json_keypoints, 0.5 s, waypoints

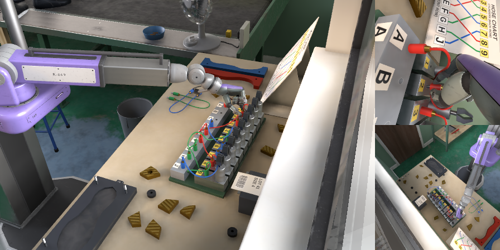R 853 305 71, 60 -36 -72, 54 84 3, 0, tips 13 38 122, 18 60 122, 7 32 70, -8 29 64, -17 30 57. Base. Camera 1186 -885 962, -34 72 -61, 92 40 -4
{"arm": {"points": [781.6, 348.0, 157.0, 848.0, 296.6, 70.7, 858.8, 313.4, 71.4], "thumb": [12.9, 37.8, 121.7], "index": [17.7, 59.9, 122.0], "middle": [7.1, 32.4, 70.4], "ring": [-7.7, 28.7, 64.4], "little": [-17.1, 30.4, 57.1]}, "base": [0.0, 0.0, 0.000]}

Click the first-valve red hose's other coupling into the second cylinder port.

{"arm": {"points": [782.3, 346.3, 151.5, 848.5, 294.6, 65.2, 859.3, 311.5, 65.7], "thumb": [17.4, 56.5, 113.8], "index": [20.0, 40.5, 115.9], "middle": [7.1, 32.4, 70.7], "ring": [-8.0, 29.1, 63.9], "little": [-16.2, 30.5, 57.8]}, "base": [0.5, 0.0, 0.000]}
